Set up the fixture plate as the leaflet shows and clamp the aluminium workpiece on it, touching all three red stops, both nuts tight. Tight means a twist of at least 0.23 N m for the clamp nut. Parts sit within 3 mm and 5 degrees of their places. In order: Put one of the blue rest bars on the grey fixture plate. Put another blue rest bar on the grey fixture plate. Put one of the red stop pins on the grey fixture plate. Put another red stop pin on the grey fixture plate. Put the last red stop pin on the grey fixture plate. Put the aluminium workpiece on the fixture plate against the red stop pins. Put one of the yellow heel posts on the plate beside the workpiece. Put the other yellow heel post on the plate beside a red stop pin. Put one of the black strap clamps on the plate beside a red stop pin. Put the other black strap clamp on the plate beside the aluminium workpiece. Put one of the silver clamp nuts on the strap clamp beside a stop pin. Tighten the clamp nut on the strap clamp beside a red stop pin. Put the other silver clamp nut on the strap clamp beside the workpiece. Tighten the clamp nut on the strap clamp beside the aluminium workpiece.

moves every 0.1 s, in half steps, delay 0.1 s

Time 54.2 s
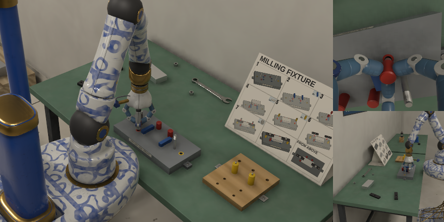C536 R486786611499600498500502600015t500484632i513507632m487507632e478655569

R500510500
R500510500
R500510500
R501510498
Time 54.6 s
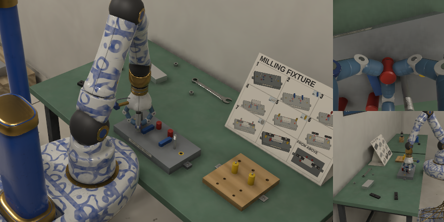C536 R486788611499600498500502600015t500484632i513507632m487507632e478656571

R500508500
R500506500
R500506500
hold
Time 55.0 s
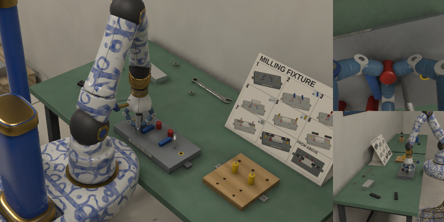C536 R486790611499600498500502600015t500484631i513507632m487507631e479657572

R500498500
hold
hold
hold
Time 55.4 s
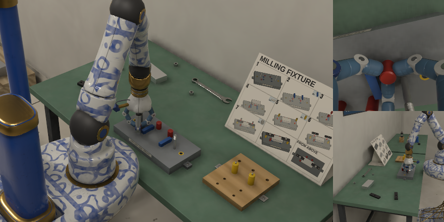C536 R486789611499600498500502600015t500484632i513507632m487507632e479657572

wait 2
Rt500504498i494497497m505498497
R500498500t500501499i499499499m501499499
Rt500499500i501500500m499500500
R500498500t500498500i501501500m499501500
Rt500498500i501501500m499501500
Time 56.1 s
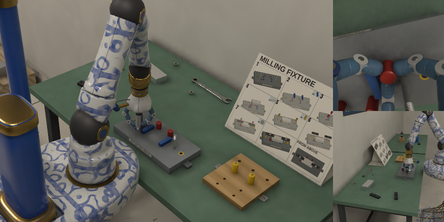C536 R486789611499600498500502600017t500483632i514508633m485508632e479656572

Rt500498500i502501500m498501500
Rt500496500i505503500m496503500
hold
hold
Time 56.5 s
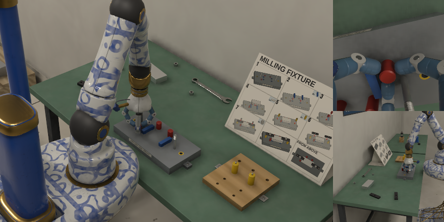C536 R486789611499600498500502600024t500479632i517510633m483509632e479656572

R500486500
R502470501t500494501i505503500m495503501
R503454499t500489502i509506501m490506502
R506448500t500487506i513508508m486508508
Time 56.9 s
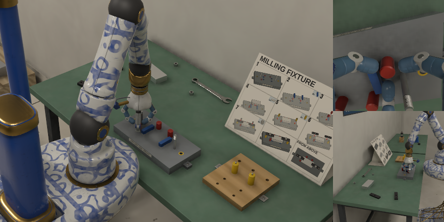C536 R486785611499600498500502600033t500475633i522512633m479512633e476653567

R523448506500498500500t500485513i515509513m487507512
R540454513t500484512i516509512m485509511
R552472528500498500500t500483507i516509506m484509507
R556490540500498500500t500487502m488507503
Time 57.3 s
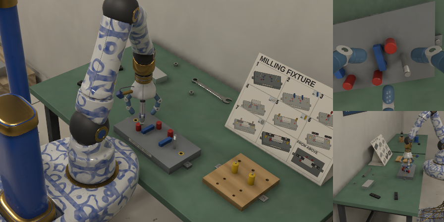C536 R493774614499600499499501600080t500453647i542524647m459524646e476652563

R552500551500496500500
R544500557t500496500
R539500561503498499500t500498500
R537500565503496499500
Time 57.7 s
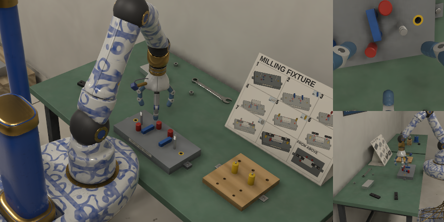C536 R502774625498600498497501600095t500445647i548528647m452528647e484657570

R535500565
R533500566503498499500
R531500565503496499500
R531500565
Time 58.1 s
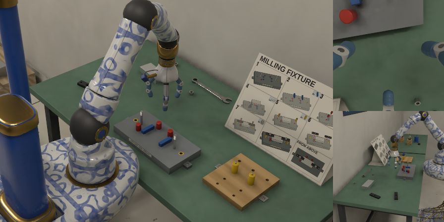C536 R510774639499600499494501600095t500444647i548528647m452528647e489665578

R532500568503496499500
R530500569
R528502566501498498500
R528504566503498499500
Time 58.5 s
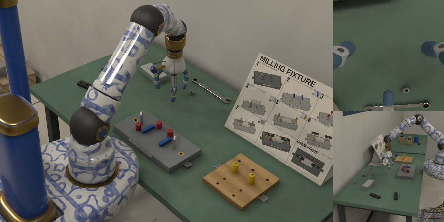C536 R517774653499600499492501600095t500444647i548528647m452528647e493675587

R529506565503498499500
R525510559503498499500
R521516551503498499500
R518520540
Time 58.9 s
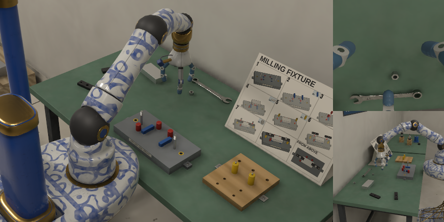C536 R523776667499600500490500600095t500444647i548528647m452528647e495688596

R513522525
R506520513
R503512505
hold
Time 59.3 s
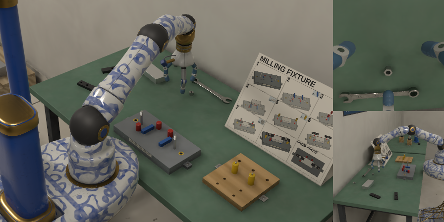C536 R525780672499600500490500599095t500444647i548528647m452528647e496694600

R500500500
R500500500500498500500
hold
hold
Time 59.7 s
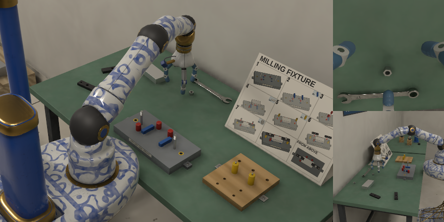C536 R525780672499600500489500599095t500444647i548528647m452528647e496694600

hold
B500505500
B501515500
B503525500
R497500503 B503533500
